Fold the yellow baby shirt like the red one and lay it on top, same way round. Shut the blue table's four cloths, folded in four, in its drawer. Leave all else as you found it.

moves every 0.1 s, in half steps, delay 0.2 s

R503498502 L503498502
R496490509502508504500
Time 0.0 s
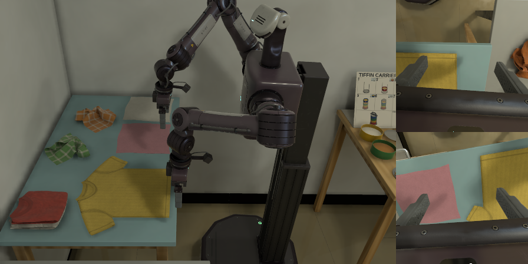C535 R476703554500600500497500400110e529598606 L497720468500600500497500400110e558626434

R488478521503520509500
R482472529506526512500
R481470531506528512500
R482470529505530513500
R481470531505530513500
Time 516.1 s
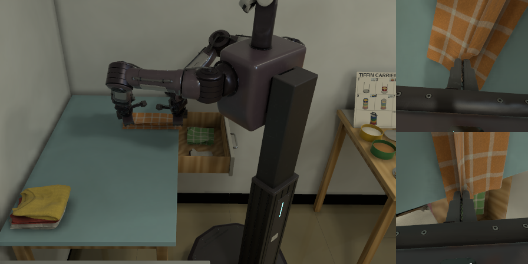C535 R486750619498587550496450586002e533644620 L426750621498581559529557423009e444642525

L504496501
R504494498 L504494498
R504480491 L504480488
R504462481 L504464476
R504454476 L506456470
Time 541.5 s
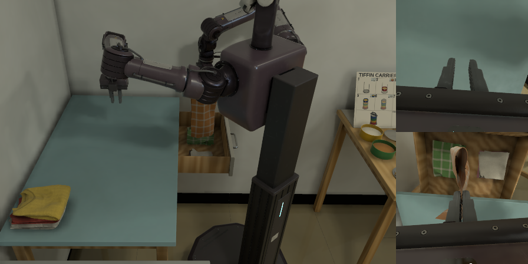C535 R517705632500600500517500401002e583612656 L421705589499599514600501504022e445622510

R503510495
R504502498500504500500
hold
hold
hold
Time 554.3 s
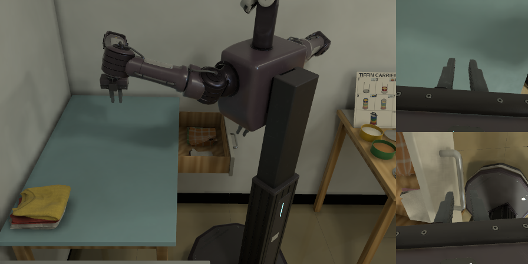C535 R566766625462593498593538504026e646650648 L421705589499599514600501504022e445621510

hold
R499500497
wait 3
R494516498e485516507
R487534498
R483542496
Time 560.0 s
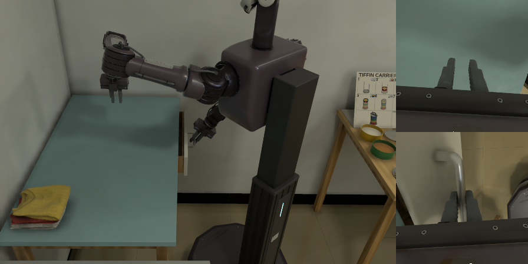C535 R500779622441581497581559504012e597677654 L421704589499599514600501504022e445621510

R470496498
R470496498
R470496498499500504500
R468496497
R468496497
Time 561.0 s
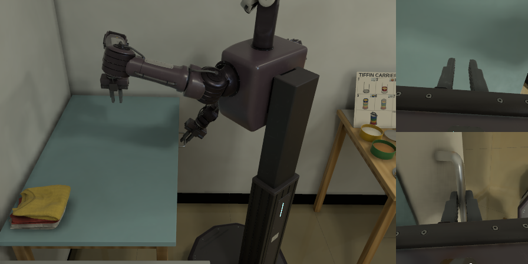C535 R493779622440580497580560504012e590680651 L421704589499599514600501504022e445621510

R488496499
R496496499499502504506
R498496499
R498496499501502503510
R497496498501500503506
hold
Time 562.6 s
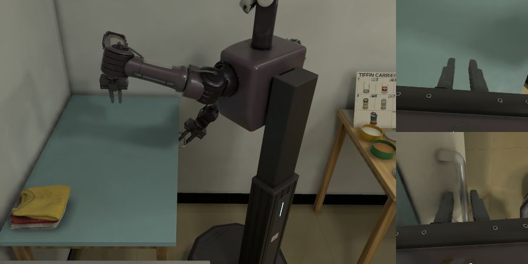C535 R492779622439579498579561503027e591680651 L421705589499599514600501504022e445621510

R516482501e508484510 L513484485492510502500
R528466502 L520474470485516504515
R533460501 L527468465479520505500e509470518
R536460501 L527468465479522505507e514458522
R533462501 L524468465479520505500e517454521
R535460502500498500512 L524468461479520505508e520454521
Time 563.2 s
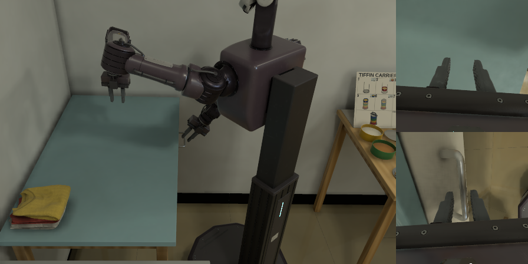C535 R498772622439579498579561503027e598674655 L425699583497600503600503491043e447614511

R543450505500500493500 L532466457482524505500e522452503
R556440507501500484525 L542464449487526505509e523454484
R560432508502500480500 L546462447488526504500e526454477
R563434507500500478528 L547462445489526502508e530454477
R561434510500500478500 L546462447488526504500e528462473
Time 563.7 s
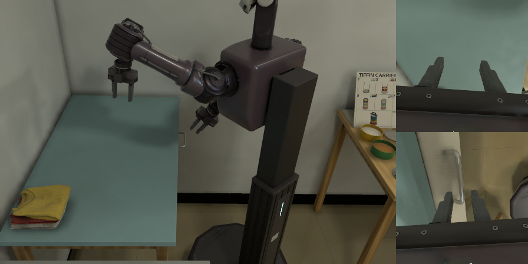C535 R510758624445583498583555504044e609663659 L433690571491599488595505468061e454602508

R561434510500500478513 L545464449488526504508e525470474
R561434510500500478500 L544464447488526504500e531466473
R558438508502500480500 L541466451489524502500e536462476
R537462506502500487500 L527478468493514500500e525476488
R513488502 L510492490497504501500
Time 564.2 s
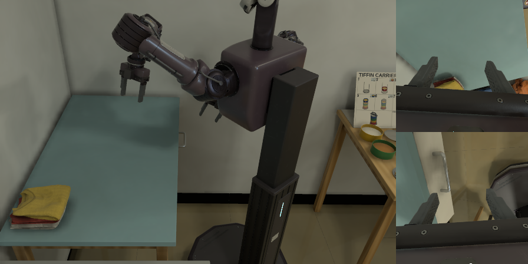C535 R528738626464593499593536504077e616651661 L446679556483596480582503443077e462591498

L500500500
hold
hold
hold
hold
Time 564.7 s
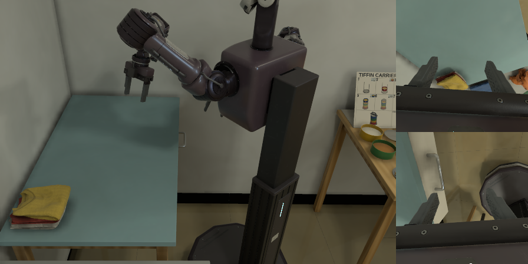C535 R529737627466594499594534504077e616650661 L447679555482596479581502442077e464590498

R504498498
hold
hold
hold
hold
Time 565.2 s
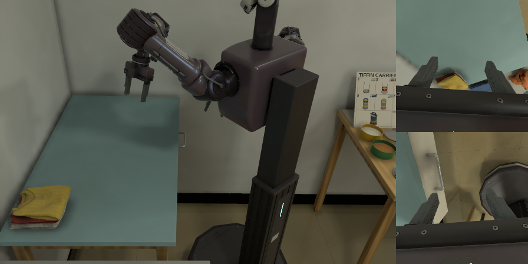C535 R530737627466594499594534504077e616650661 L447678554482596479581502442077e464591498

hold
hold
hold
hold
hold
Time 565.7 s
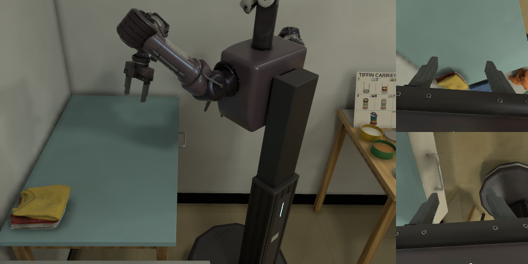C535 R529737627466594499594534504077e616650661 L447678554482596479581502442077e464591498

hold
hold
hold
hold
hold
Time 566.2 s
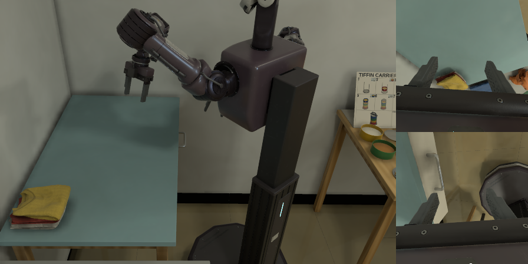C535 R529737627466594499594534504077e616650661 L447678554482596479581502442077e464591498

done
